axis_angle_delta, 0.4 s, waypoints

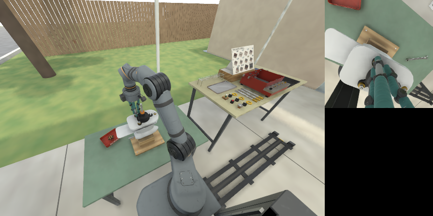R 584 49 327, 0 0 -100, 96 -27 0, 21. Base. Camera 14 131 865, 66 -34 -67, -45 -89 0

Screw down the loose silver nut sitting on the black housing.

position: -1.0 1.4 0.0; rotation: -0.62 -0.76 -0.19 0.3; gripper: 2.1
base: 0.0 0.0 0.0
